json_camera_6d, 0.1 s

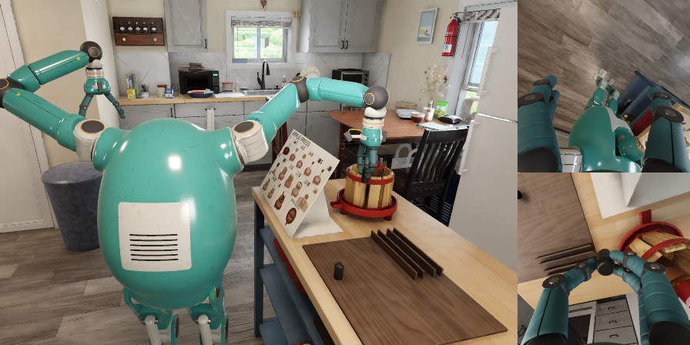R 346 -3 1074, -1 93 36, -2 -36 93, 15, tips 0 -16 145, 12 16 146, -12 17 147. L -593 -208 1266, 0 93 36, 76 -23 61, 126, tips 0 75 145, 12 -74 147, -12 -74 147. Base. Camera 605, 1 -93 -36
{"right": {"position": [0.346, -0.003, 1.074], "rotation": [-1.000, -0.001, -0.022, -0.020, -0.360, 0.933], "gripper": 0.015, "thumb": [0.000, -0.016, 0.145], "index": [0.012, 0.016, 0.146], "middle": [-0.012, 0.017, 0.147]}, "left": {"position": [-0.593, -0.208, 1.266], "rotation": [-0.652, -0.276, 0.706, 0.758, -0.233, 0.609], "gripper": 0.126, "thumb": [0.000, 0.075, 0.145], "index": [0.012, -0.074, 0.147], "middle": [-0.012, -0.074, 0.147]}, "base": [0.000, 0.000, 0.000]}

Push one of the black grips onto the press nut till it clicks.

{"right": {"position": [0.359, -0.042, 1.110], "rotation": [-1.000, 0.003, -0.025, -0.024, -0.367, 0.930], "gripper": 0.000, "thumb": [0.000, -0.004, 0.141], "index": [0.012, 0.007, 0.143], "middle": [-0.012, 0.006, 0.143]}, "left": {"position": [-0.593, -0.208, 1.266], "rotation": [-0.652, -0.276, 0.706, 0.758, -0.234, 0.609], "gripper": 0.126, "thumb": [0.000, 0.075, 0.145], "index": [0.012, -0.074, 0.147], "middle": [-0.012, -0.074, 0.147]}, "base": [0.000, 0.000, 0.000]}
